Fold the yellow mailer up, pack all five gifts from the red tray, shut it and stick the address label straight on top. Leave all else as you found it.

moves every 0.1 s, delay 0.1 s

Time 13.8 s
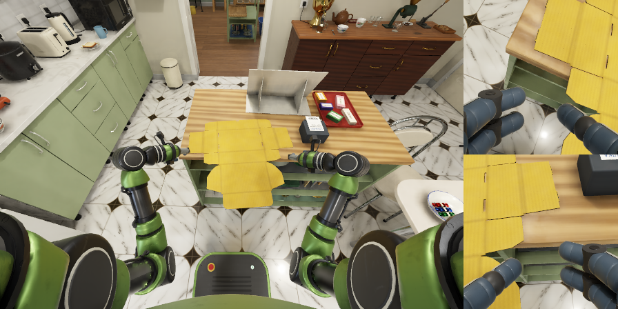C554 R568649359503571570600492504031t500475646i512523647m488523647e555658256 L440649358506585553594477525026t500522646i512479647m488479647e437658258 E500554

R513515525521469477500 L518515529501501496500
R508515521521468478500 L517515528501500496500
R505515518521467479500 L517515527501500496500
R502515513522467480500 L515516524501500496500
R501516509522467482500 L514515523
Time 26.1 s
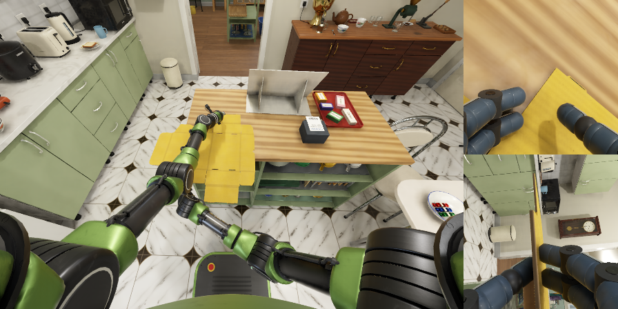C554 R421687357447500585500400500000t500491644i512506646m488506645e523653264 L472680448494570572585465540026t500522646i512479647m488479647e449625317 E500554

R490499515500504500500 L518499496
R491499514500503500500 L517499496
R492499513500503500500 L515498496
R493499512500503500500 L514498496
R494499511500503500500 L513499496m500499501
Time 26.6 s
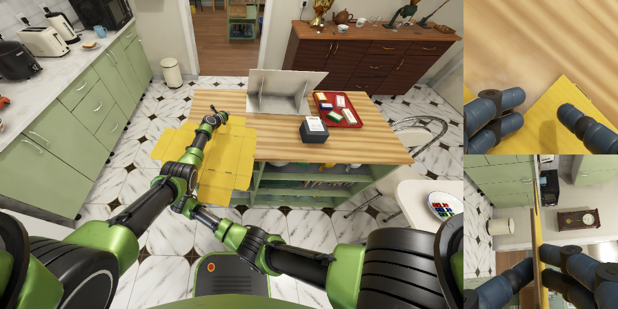C554 R417687363452499588500400499000t500491644i512506646m488506645e515649268 L479680447494570572585465540026t500522646i512479647m488479646e452625317 E500554

R495499510500503499500 L512499496
R496499507 L509499496
hold
hold
Ri500488494m500493498 Lm500499500
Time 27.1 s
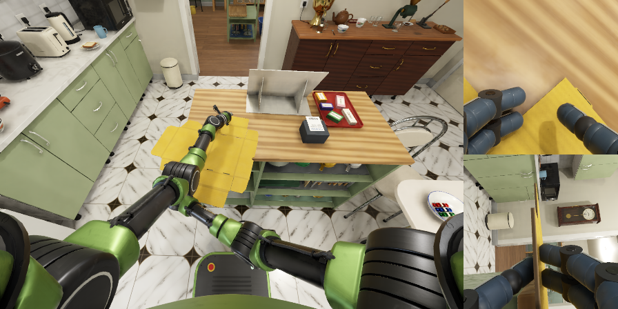C554 R415687367455500589500400499000t500491644i512506646m488505645e510646272 L482680446494570572585465540026t500522646i512479647m488478647e454625317 E500554

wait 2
Rt500506497i500494497m500496498
Rt500499500i500499500m500500499
Rt500498500i500502500m500501500
Rt500497500i500503500m500503500
Rt500497500i500504500m500504500 Lm500500499
Rt500492500i500510500m500510500
Rt500488501i500515501m500515501
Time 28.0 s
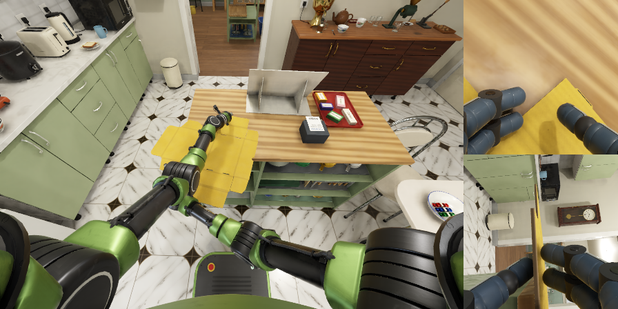C554 R415687367455500589500400500005t500487644i512509646m488509645e510646272 L482680446495570572585465540026t500522646i512479647m488479646e454625317 E500554

Lm500499501
Rm500509501
Ri500504500
hold
Rt500499500
R497499490
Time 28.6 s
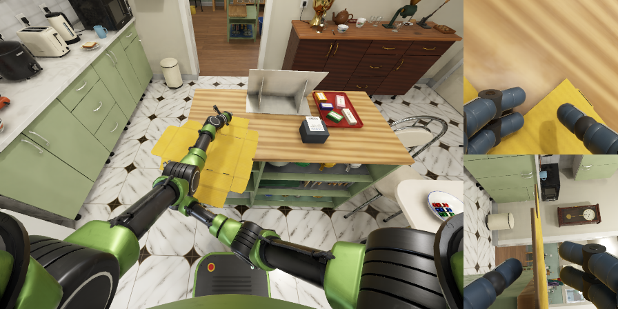C554 R415687367455500589500400499031t500476645i512523647m488523647e510646272 L482680446495570572585465540026t500522646i512479647m488479646e454625317 E500554

R489499472
R488499460
R494498461 Lm500498501
R507490471
R520477484
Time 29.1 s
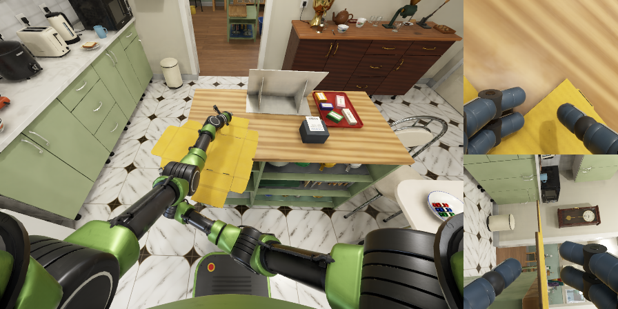C554 R412687359455500589499400500032t500475645i512524647m488523647e511647267 L482680446495570571585465540026t500522646i512479647m488479646e454625317 E500554

R531465493500500501500
R539459498
R545461500
R551465500 Lm500497501
R557473499
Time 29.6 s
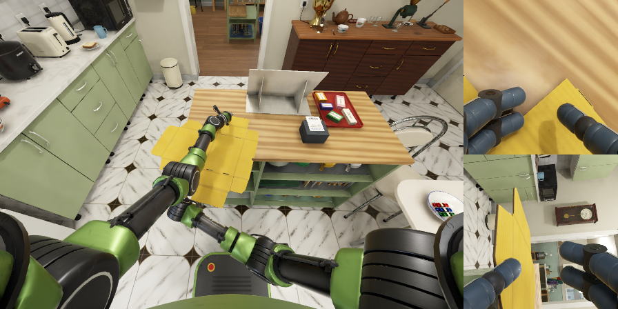C554 R423675353455500589500400500032t500475645i512524647m488523647e524654261 L482680446495570572585465540026t500522646i512479647m488479647e454625317 E500554

R563483499501499500500
R571491499501496500500
R579496500500492500500
R588499501500488500500
R595499501500484500500
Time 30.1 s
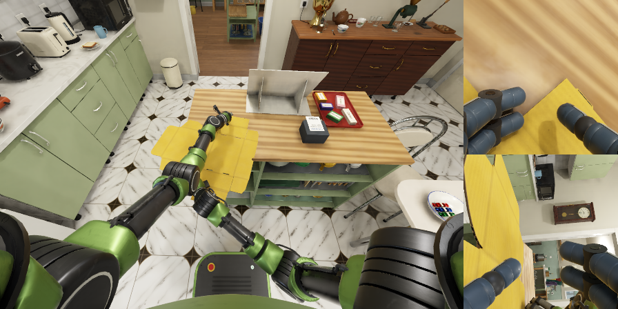C554 R449668354451501587499400501032t500475645i512524647m488523647e544658252 L482680446495570572585465540026t500522646i512479647m488479647e454625317 E500554

R598499501501481500500
R597498501501480501500 Lm500497500
R595498501502479501500
R594497501502477501500
R592497501502476501500
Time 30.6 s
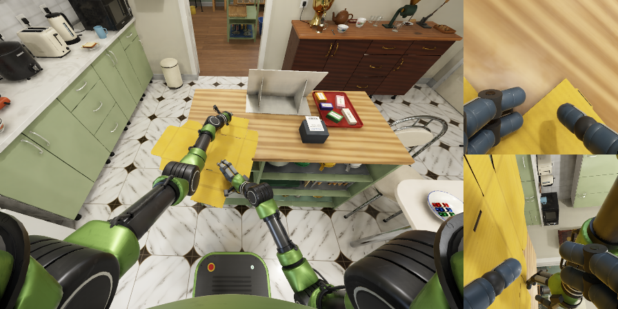C554 R487669355431502572499400502032t500475645i512524647m488523647e554658234 L482680446494570572585465540026t500522646i512479647m488478647e454625317 E500554

R588497501502476502500
R582497501501478501500
R572498501501480501500
R560499500501483500500 Lm500498501
R544500500500487500500
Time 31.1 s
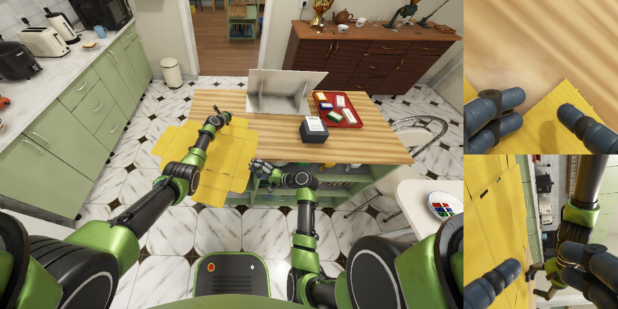C554 R521668355412500548500400500032t500475645i512524647m488523647e550659245 L482680446495570572585465540026t500522646i512479647m488478646e454625317 E500554

R528505501500491500500
R511516503
R496532505
R483549507
R478553507
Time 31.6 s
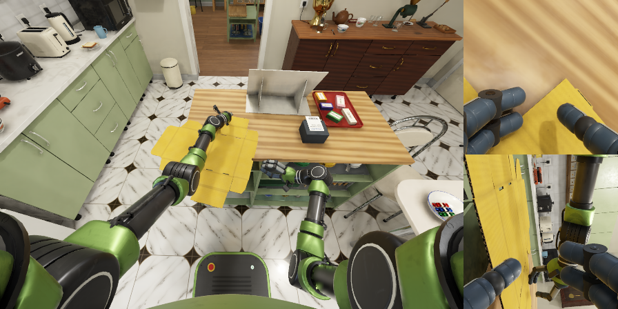C554 R532671355407499537501400499032t500475645i512524647m488523647e553658255 L482680446494570572585465540027t500522646i512479647m488478647e454625317 E500554

R483539505
R491521502
hold
hold
Lm500499501
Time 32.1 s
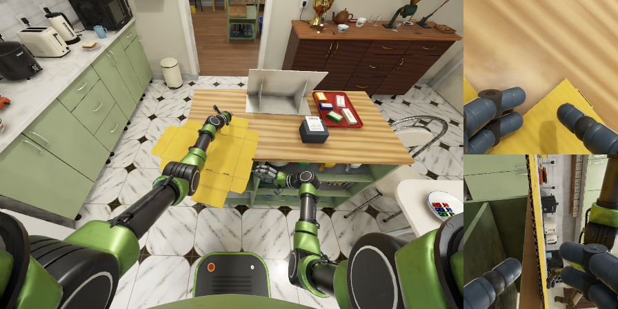C554 R527686358407499536501400499032t500475645i512524647m488523647e553658256 L482680446494570572585465541026t500522646i512479647m488478647e454625317 E500554

hold
R496499501 L499499499
R487499504 L498499500
R479499507 L496499502
R474499508 L494499503
R472499509 L494498503
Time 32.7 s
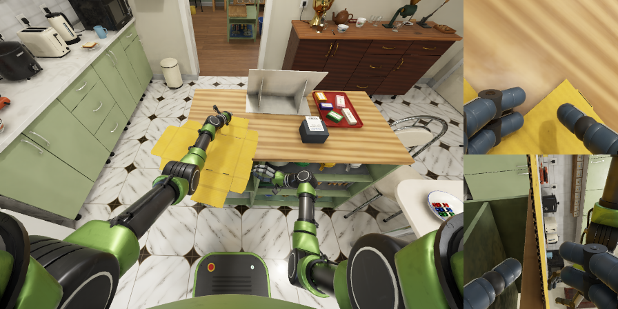C554 R523687359407500536500400500032t500475645i512524647m488523647e553658256 L482680446494570571585465540026t500522646i512479647m488479647e454624317 E500554

R471499509 L494498502
R474499508 L495498502
R482499505
Lm500498500
hold
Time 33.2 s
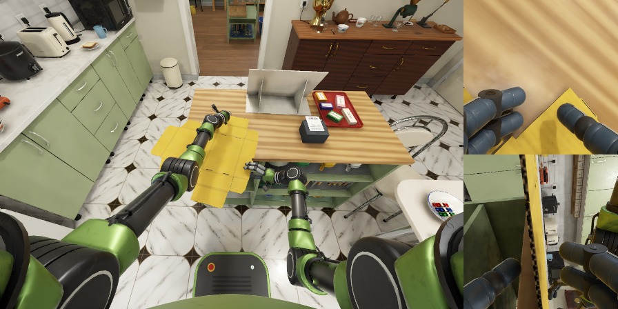C554 R513687362407500536500400500032t500475645i512524647m488523647e552658257 L480680448495570572584465540026t500522646i512479647m488478647e453622319 E500554

L499498498
hold
Lm500499500
Lm500501500
hold
L499498497
L499497496
hold
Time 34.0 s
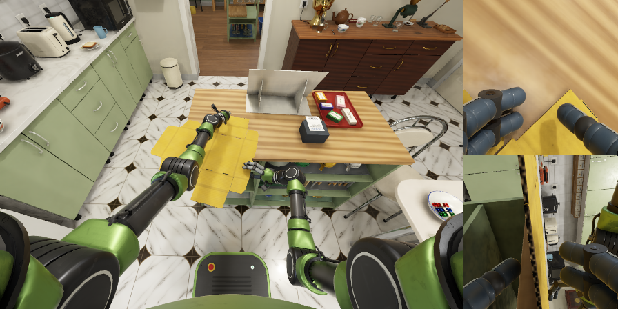C554 R512687363407500536500400500032t500475645i512524647m488523647e552658257 L479680448494570572585465540026t500522646i512479647m488478647e453622319 E500554

hold
L500498498
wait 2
Rt500502500i500497500m500497500
Rt500505500i500495500m500495500
Ri500495500
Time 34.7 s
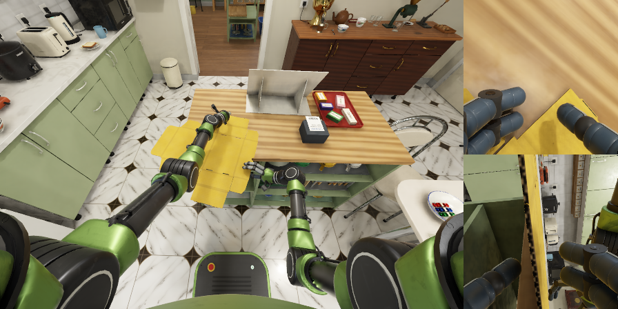C554 R512687363407500536500400500031t500475645i512524647m488523647e552658257 L479680448495570572585465540026t500522646i512479647m488478647e453623318 E500554

Rt500505500i500495500m500495500
Rt500505500i500495500m500495500
Rt500505500i500495500m500495500
Rt500505500i500495500m500495500
Rt500505500i500495500m500495500
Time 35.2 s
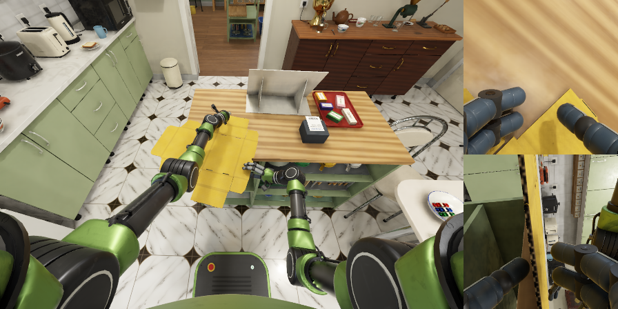C554 R512687363407500536500400500017t500483645i512516647m488516647e552658257 L479680448495570572585465540026t500522646i512479647m488478647e453623318 E500554

Rt500505500i500495500m500495500
Rt500505500i500495500m500495500
Rt500505500i500495500m500495500
Rt500505500i500494500m500495500
Rt500499500i500494500m500495500
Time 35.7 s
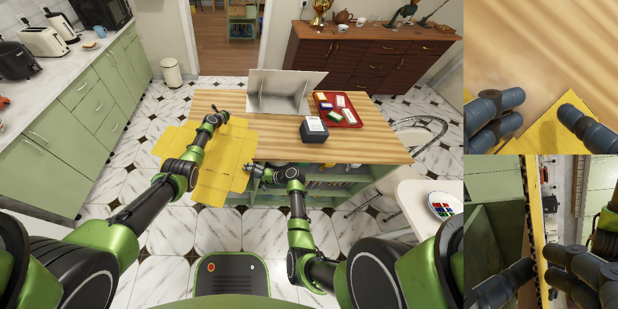C554 R512687363407500536500400500003t500489645i512510647m488509647e552658257 L479680448495570572585465540026t500522646i512479647m488478647e453623318 E500554

R498499497t500504498i500497498m500497498 L504498496
R497499495500501500500t500510495i500494496m500493496 L510498494
R495500492500502500500t500516492i500491495m500491495 L515498493
R494499491500503500500 L516498494
R493499489500504500500i500490496m500490496 L517499495
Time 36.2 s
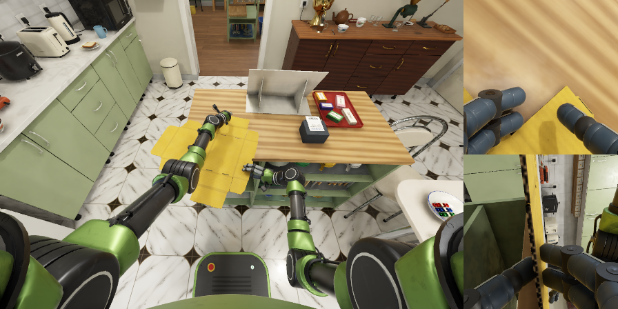C554 R512687362407500537500400500000t500491645i512507646m488507646e551658256 L482680447495570572585465540026t500522646i512479647m488478647e454624317 E500554

R491500488500504500500t500513494 L518499496
R489500488500505500500 L521499495
R488500487500506500500 L523498495
R486499486500507500500 L526498493
R484498485500507500500 L529498492
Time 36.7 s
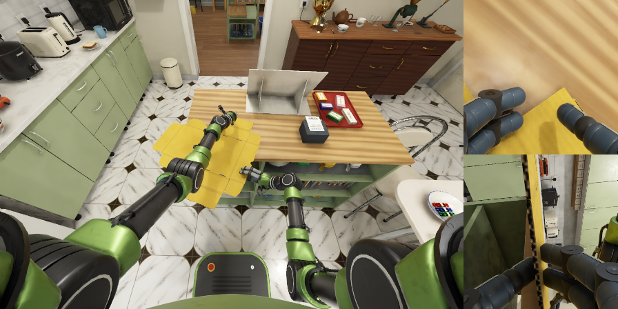C554 R508687358410500543500400500000t500492644i512507646m488507646e550659248 L490680446494570572585465540026t500522646i512479647m488478647e458622318 E500554

R481499484500508500500 L531498490
R478499484500509500500 L533498488499500500500
R475499485500510500500 L534499486m500501499
R472499486500510500500 L535498484498501499500
R470499488500510500500 L535498482
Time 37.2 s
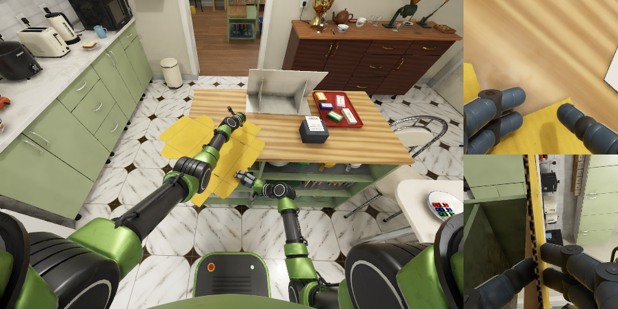C554 R501687352415500553500400500000t500492644i512507647m488506646e550658236 L502680443494570571585466541027t500522646i512479647m488478647e464621317 E500554

R468500489500511500500 L535498480498501498500
R467499491500511500500 L533499477497501498500
R466499493500511500500 L531499476497501498500
R465499496501510500500 L529499474497501499500
R464499498501510500500 L526498474497502499500
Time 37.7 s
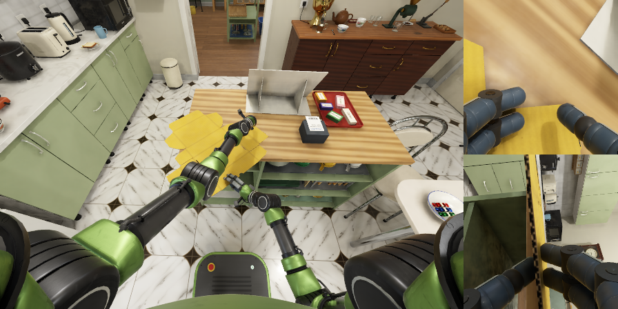C554 R490687349424501565500400500000t500492644i512507647m488507646e555657230 L515680436497572569585465541026t500522646i512479647m488479646e469624313 E500554

R465499499500510501500 L523498472497503498500
R466499499500510501500 L520498471496504498500m500499501
R468498498500509500500i500489494 L517499468496505498500
R469498497500508500500 L514499467496506498500
R472498498500508500500 L512500469496506498500
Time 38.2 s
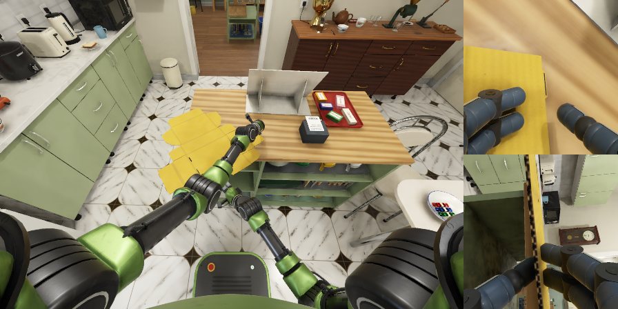C554 R475687349435500576500400500000t500492644i512507647m488507646e558658234 L526679424501576565585465539026t500522646i512479647m488479646e471631305 E500554

R475498502500507500500 L510500474497505498500
R478499506500506500500 L508500480497504499500
R481500509500506500500 L506500485498503499500m500499500
R483499510500505500500 L505499488
R485499511500504500500 L504500490499502500500
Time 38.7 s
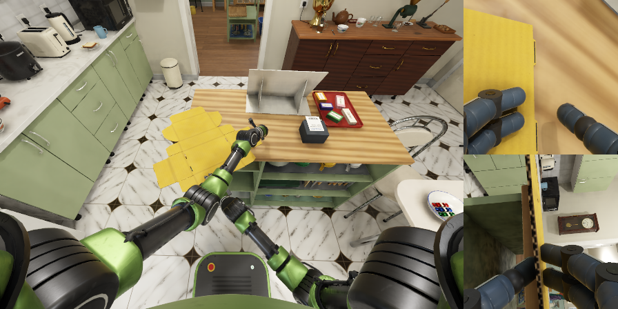C554 R465687351443500582500400500000t500492644i512507646m488507646e555658241 L531680415507578562587465534026t500522646i512479647m488479646e469637299 E500554

R486499512500504500500 L504499493
R488499514500504500500 Lm500498501
R491499512 L502499499
R495499507
hold
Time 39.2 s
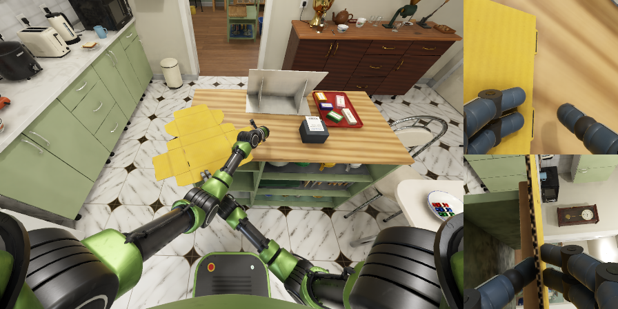C554 R461687355448500586500400500000t500492644i512507646m488507646e549659247 L532680412508579561588466533026t500522646i512479647m488479646e469638298 E500554

hold
hold
L500490499t500506500i500493500m500491500
L500481499t500515500i500485500m500481500
L500474499t500515500i500485500m500481500
L497473499500500499500m500489500
